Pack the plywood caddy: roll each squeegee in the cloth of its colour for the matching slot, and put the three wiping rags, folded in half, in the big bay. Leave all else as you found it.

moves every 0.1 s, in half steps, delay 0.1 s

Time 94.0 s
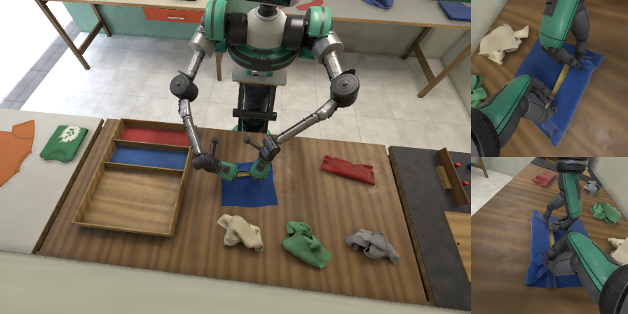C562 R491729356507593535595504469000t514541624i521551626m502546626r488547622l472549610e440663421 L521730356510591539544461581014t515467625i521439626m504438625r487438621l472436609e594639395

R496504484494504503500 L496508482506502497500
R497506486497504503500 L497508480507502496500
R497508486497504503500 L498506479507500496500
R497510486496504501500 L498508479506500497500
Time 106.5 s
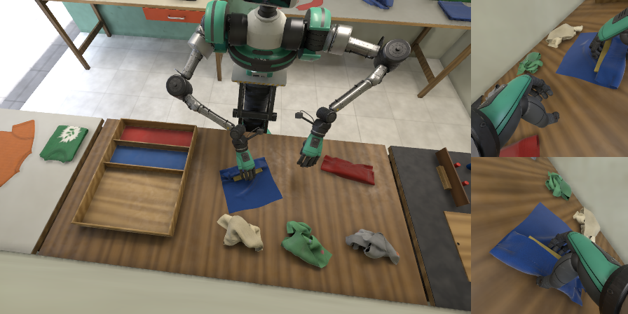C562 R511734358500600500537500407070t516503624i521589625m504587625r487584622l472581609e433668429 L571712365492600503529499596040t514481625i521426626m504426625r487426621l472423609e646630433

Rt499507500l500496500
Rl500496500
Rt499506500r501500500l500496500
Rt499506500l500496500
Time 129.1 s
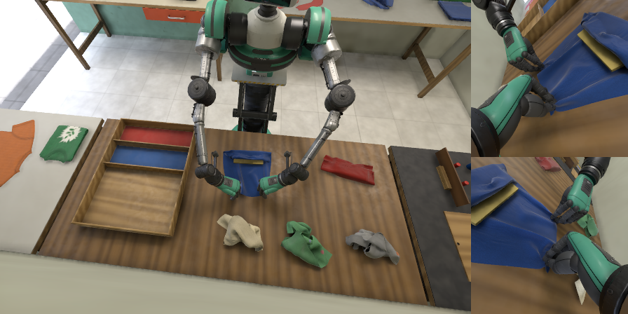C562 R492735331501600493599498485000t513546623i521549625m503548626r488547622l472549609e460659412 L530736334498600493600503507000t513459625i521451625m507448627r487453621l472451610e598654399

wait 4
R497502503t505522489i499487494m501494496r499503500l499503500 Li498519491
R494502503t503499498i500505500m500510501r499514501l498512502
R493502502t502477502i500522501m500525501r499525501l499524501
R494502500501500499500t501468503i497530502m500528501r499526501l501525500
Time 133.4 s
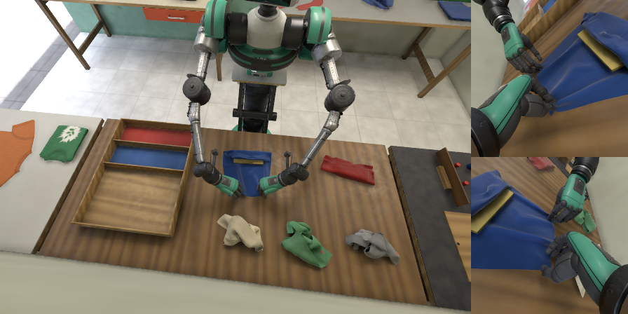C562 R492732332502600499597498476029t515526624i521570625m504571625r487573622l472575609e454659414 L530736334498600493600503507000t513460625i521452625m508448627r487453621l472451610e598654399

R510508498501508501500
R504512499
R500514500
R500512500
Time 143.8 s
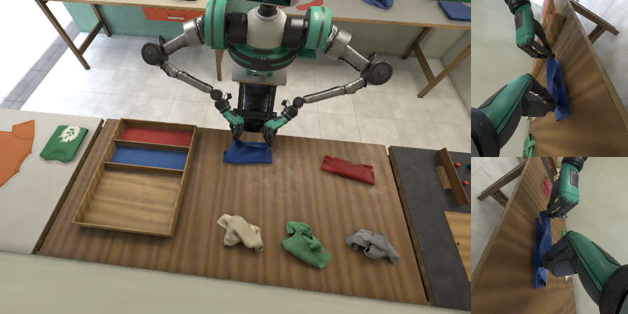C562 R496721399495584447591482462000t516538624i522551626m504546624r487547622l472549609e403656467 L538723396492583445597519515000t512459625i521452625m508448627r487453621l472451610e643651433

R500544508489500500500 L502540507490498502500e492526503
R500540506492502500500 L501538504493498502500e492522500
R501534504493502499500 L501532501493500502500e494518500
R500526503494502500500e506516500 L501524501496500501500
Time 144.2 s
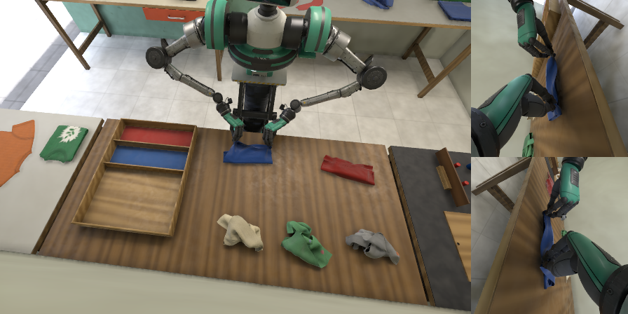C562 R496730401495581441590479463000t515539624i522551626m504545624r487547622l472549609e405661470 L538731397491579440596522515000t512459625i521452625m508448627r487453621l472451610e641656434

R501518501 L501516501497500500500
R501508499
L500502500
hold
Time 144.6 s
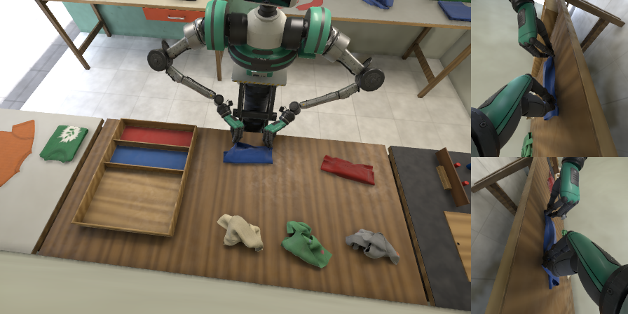C562 R496732401494580440590479463000t515540624i522551626m504546624r487547622l472549609e406663469 L538733397491579439596522514000t512459625i521452625m508448627r487453621l472451610e641658434

hold
Rt503525489i498484493m501499499r500505501l498504501 Lt506471487i499513494m497509495r499495502l499496501
Rt500499500i500509502m500521504r498524504l495519503 Lt503500500i501488503m497489501r498479504l495482503
Rt500465502i501532502m499543503r497542502l497540500 Lt503535502i502465504m499460501r499455502l497461500
Rt502454501i503544500m500546501r499543499l501542495 Lt506542501i503453500m499457499r500454499l501458495
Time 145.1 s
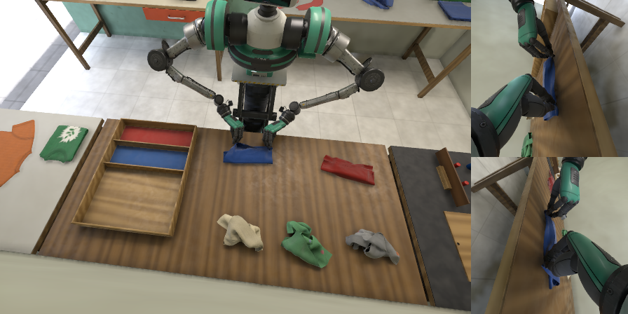C562 R496732401494580440590479463000t513541624i519556627m504556626r486560625l469560612e406663469 L538733397491579439596522514000t511459625i518446626m504443627r486441625l469440612e640658434

Rt501456499r502527497l503528494 Lt502544498i502463498m500467498l503473495
Rt501478497i500522496m501516497r503512498l502513495 Li500480497m499484498r502486497l501485494
Ri500508498m500508498r502508498l502505498 Li500491498m500493499r501494498l502493497
Ri500504499l502503499 Lm500496499r501497499l502494497
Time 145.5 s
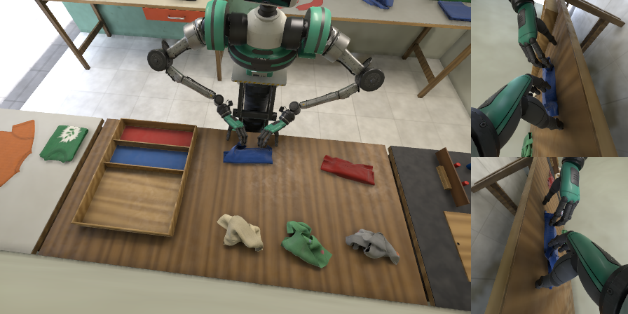C562 R496732401494580440590479463089t515494624i521598626m504597626r487596623l470596606e406663469 L538733397491579439596522514088t515505624i521402626m504402626r487401622l470404607e640658434

Rl502502499 Lt500501500
Rl501502499
R500496506 L501496504501498501500
R500488511504500499500 L503488511504498501500
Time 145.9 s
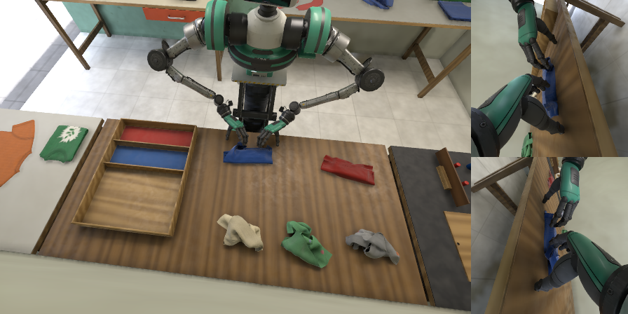C562 R496732401494580440590479463093t515493624i521601625m504600625r488601622l473598605e406663469 L539733397491579439596522515092t515507624i521399625m504400625r487399622l473401605e641658434

R499478516508502497500 L504478516507498501500
R495470514513506496500 L507470513513494501500
R490466507515512493500 L511464506516488504500
R486462500515518490500 L513460498518484507500
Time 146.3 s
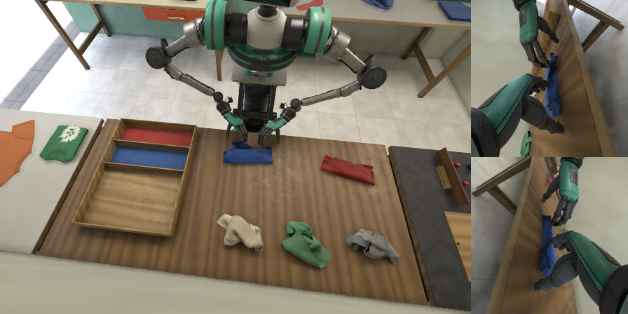C562 R495728404495584446589479459093t515493624i521601625m504600625r488601622l472600605e404658470 L540728399492583444596522519092t515507624i521399625m504400625r487399622l473401605e643654435

R483462495514522489500 L517462491519480510500
R481466490515524487500 L518464487519476510500
R479470488515524487500 L520468483517476508500
R477472486515522487500 L521470481517476508500
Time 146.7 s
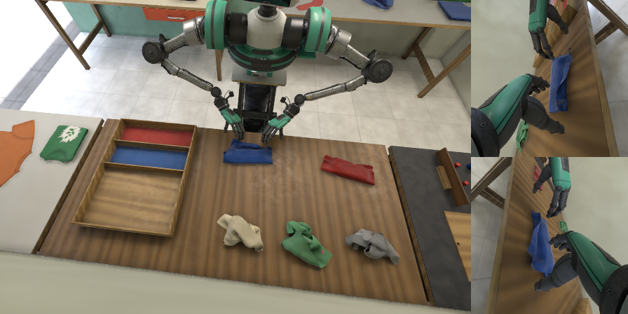C562 R492721403495590456579477443093t515493624i521601625m504600625r488601622l472600605e402653471 L543721398495589454590524537092t515507624i521399625m504400625r487399622l473401605e646649438

R473474485515522487500 L524472478517476508500
R473476485517524488500 L525476477519478510500
R471478483515524490500 L525478477519478510500
R470482485514524489500 L527482476517476508500
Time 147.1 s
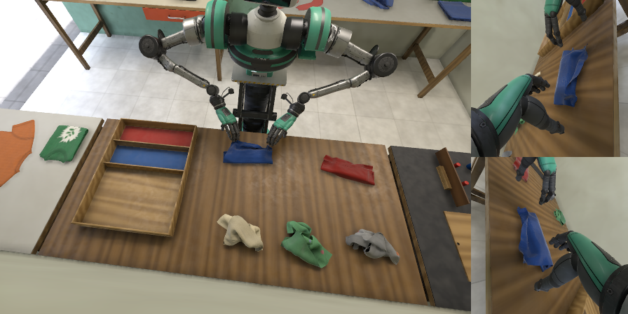C562 R487716400497594467566477429093t515493624i521601625m504600625r488601622l472600605e400649472 L548716394495594465581524554092t515507624i521399625m504400625r487399622l473401605e648644440

R467486485513524490500 L527484476516476507500
R467488485513526493500 L531486474516476504500
R466488483513528496500 L532486473514476503500
R463490484513528496500 L535488473513476501500
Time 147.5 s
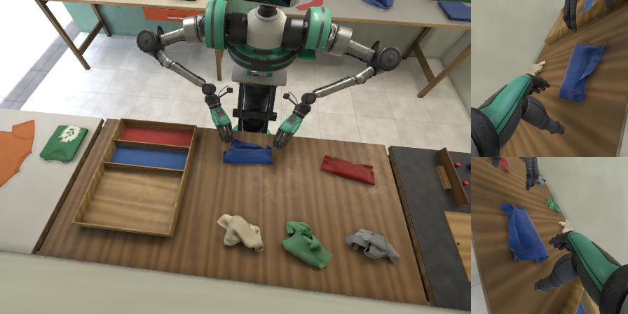C562 R480713398498597476551481416093t515493624i521601625m504600625r488601622l472600605e399645473 L554713389497597476570520569092t515507624i521399625m504400625r487399622l473401605e649641442

R459490482511528497500 L538488470513476501500
R456490482511528497500 L541488467513476501500
R454490481513528496500 L543490464513474501500
R452492478513528496500 L545490463513474501500
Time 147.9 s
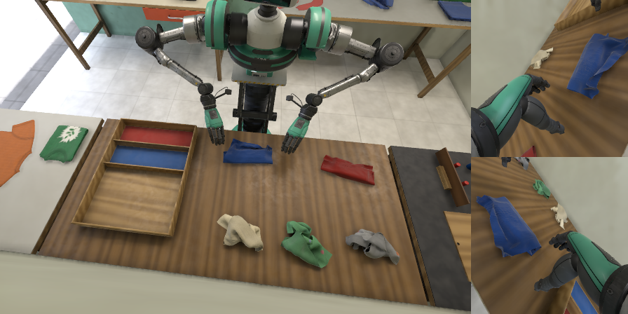C562 R471711395497599485533487406093t515493624i521601625m504600625r488601622l472600605e399642474 L562711383499599485556513582092t515507624i521399625m504400625r487399622l473401605e650638444

R449494478511528497500 L546492461513476501500
R447494479511528497500 L549492458513476501500
R450494479511526497500 L546494461513478501500
R454496481511522497500 L542496466510480501500
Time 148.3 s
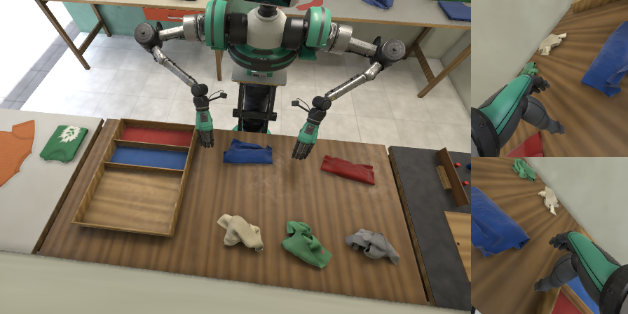C562 R461710391499600494513495401093t515493624i521601625m504600625r488601622l472600605e398640475 L572710375500600494541505591092t515507624i521399625m504400625r487399622l473401605e651637444

R464498485508516497500 L534498471508484500500
R473498488504512499500 L527498478506488500500
R484498493503508500500 L515498487504494501500
R491500497
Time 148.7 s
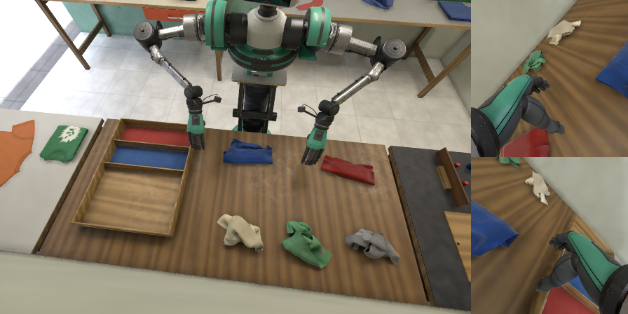C562 R454709388500600500502500400093t515493624i521601625m504600625r488601622l472600605e398639475 L578709370500600500531500595092t515507624i521399625m504400625r487399622l473401605e650636444

hold
hold
hold
B500502500
B500509500
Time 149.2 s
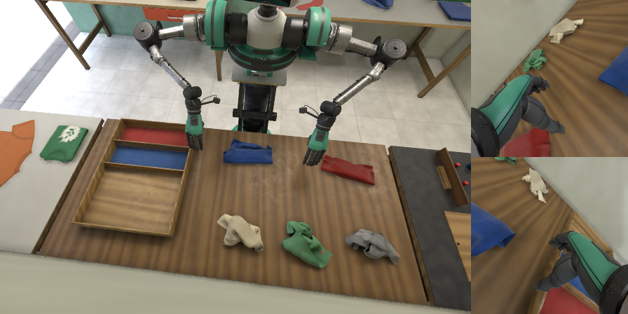C562 R454709388500600500501500400093t515493624i521601625m504600625r488601622l472600605e398640475 L578709369499600500531500595092t515507624i521399625m504400625r487399622l473401605e651636444

B500520500
B500531500
B500540500
B500547500
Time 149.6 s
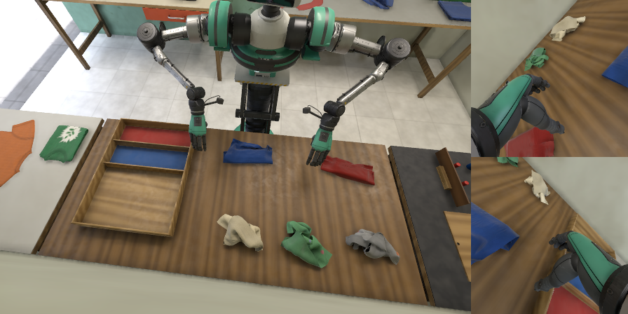C562 R462710387500600500501500400093t515493624i521601625m504600625r488601622l472600605e409639473 L587709369500600500531500595092t515507624i521399625m504400625r487399622l473401605e662636443

B500552500
B500555500
B500557500
B500556499
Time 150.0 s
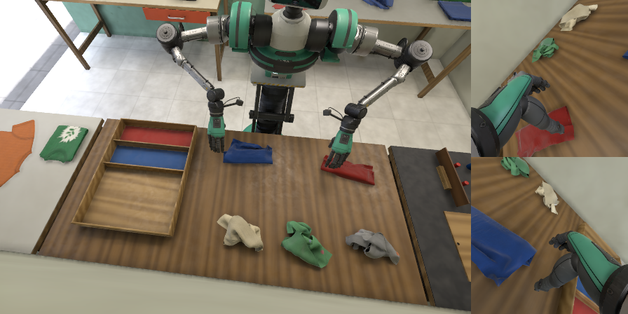C562 R484709384500600500501500400093t515493624i521601625m504600625r488601622l472600605e432640471 L609709366500600500531500595092t515507624i521399625m504400625r487399622l473401605e684636440

B500553499
B500547500
B500540500
B500532500
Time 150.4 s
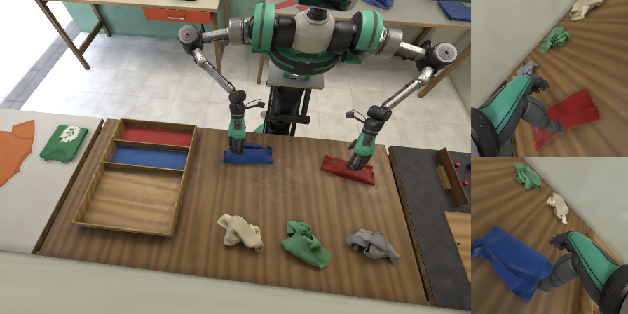C562 R505709382500600500501500400093t515493624i521601625m504600625r488601622l472600605e451640469 L630710363499600500531500595092t515507624i521399625m504400625r487399622l473401605e704636438

B500522500
B500511500
hold
hold
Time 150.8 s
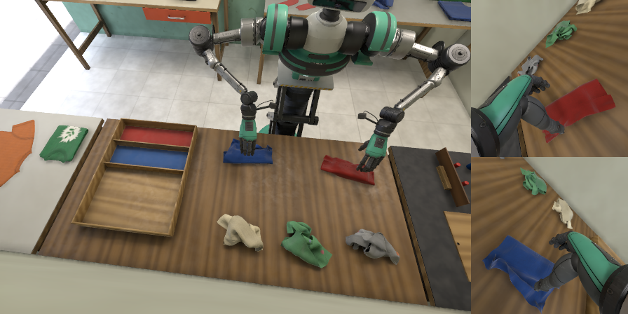C562 R513709381499600500501500400093t515493624i521601625m504600625r488601622l472600605e457640468 L638710362499600500531500595092t515507624i521399625m504400625r487399622l473401605e709636437

hold
hold
hold
hold
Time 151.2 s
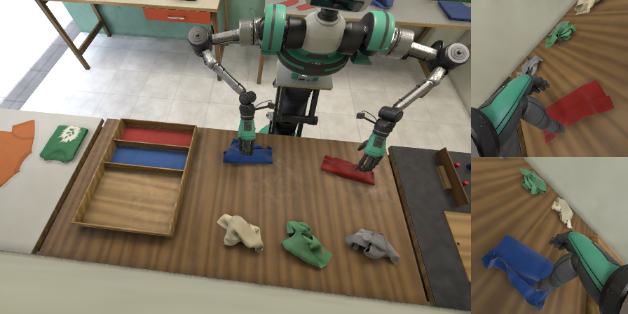C562 R512709381500600500501500400093t515493624i521601625m504600625r488601622l472600605e457640468 L637709363500600500531500595092t515507624i521399625m504400625r487399622l473401605e709636437

hold
hold
hold
hold
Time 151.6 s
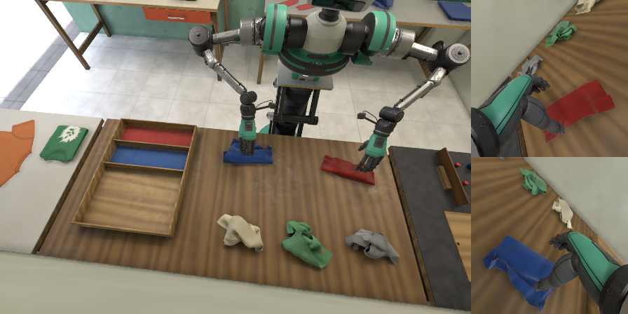C562 R512709381500600500501500400093t515493624i521601625m504600625r488601622l472600605e457640468 L637709363500600500531500595092t515507624i521399625m504400625r487399622l473401605e709636437

L500500500499500501500t500495500i500504500m500504500r500504500l500504502
L497500503496500501500t500490500i500510500m500510500r500509500l500508504
L497500506496500501500t500488500i500512500m500512500r500512500l500511504
L496502507493500502500t500488500i500512500m500512500r500512500l500510502
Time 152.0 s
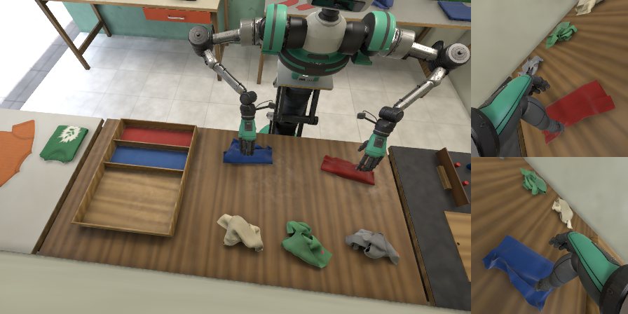C562 R512709381500600500501500400093t515493624i521601625m504600625r488601622l472600605e457640468 L637709363499600499531502595079t515500624i521407625m504406625r487405622l472406608e710636438

L494504509492500503500t500488500i500512500m500512500r500512500l500511501
L494508509489500503500t500488500i500512500m500512500r500512500l500510500
L493508507489500503500t500498500i500501500m500501500r500506500l500503500
L493510507489500503500t501488499i500506500m500503500r500505500l500503500
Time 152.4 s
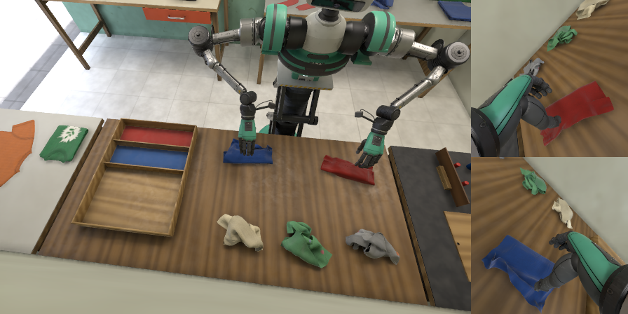C562 R512709381500600500501500400093t515493624i521601625m504600625r488601622l472600605e457640468 L636710364497600492531508595050t515486624i521421625m504421625r487420622l473420609e710636439

L494510506489500503500t500499500i500504500m500504500r500503500l500502500
L496514507489500503500t500497500m500505500r500503500
L496514507489498503500t500498500m500501500r500502500
L496514507489498503500t501485498i500507499m500502500
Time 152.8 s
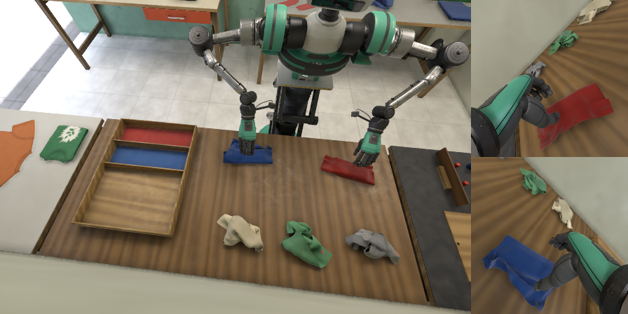C562 R512709381500600500501500400093t515493624i521601625m504600625r488601622l472600605e457640468 L634713365495599484530517594043t515482624i521425625m504424625r487424622l472422609e710637440

L497516506489500503500t500499500i501500500m500501500
L497518506489500503500i500499500
L499520504489500503500
L497520506487500504500
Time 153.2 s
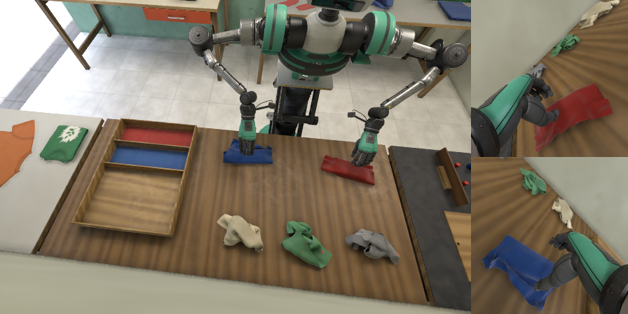C562 R512709381500600500501500400093t515493624i521601625m504600625r488601622l472600605e457640468 L634716366493597476529525592038t515479624i521426625m504425625r487425622l472422609e710638441

L499520504487500504500
L497520503489500503500
L499520501489500503500
L499520501489500503500
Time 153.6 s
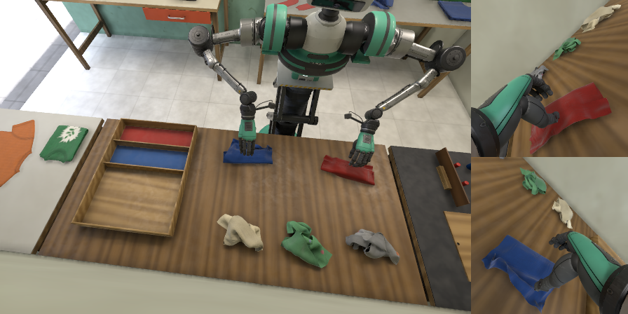C562 R512709381500600500501500400093t515493624i521601625m504600625r488601622l472600605e457640468 L633720367490594468529533590040t515481624i521426625m504425625r487425622l472422609e710641440

L500522503
L500526503496500501500
L500528500
L500530500
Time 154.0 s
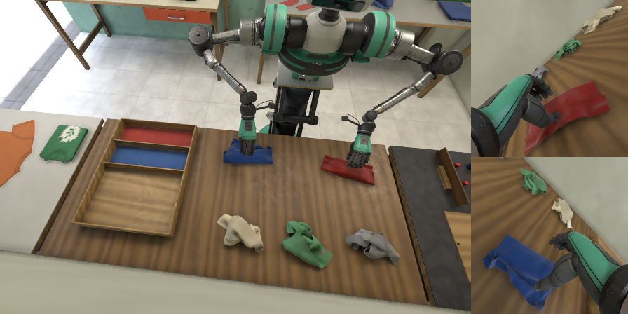C562 R512709381500600500501500400093t515493624i521601625m504600625r488601622l472600605e457640468 L633725367488592464528538588040t515481624i521426625m504425625r487425622l472422609e709643439

L501526499
L500522500
L500516500
L500510500
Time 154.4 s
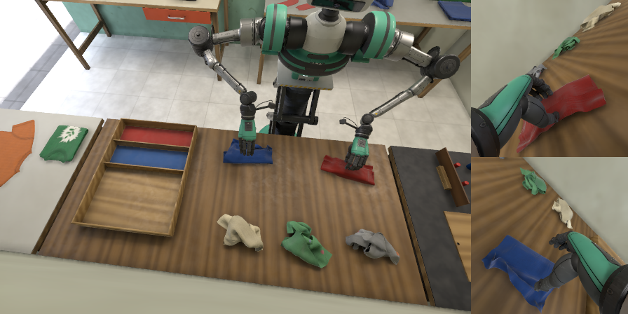C562 R512709381500600500501500400093t515493624i521601625m504600625r488601622l472600605e457640468 L633730367488592464528538588040t515481624i521426625m504425625r487425622l472422609e708646437

hold
hold
hold
L501500504496500501500t500495500i500505500m500505500r500505500l500505500
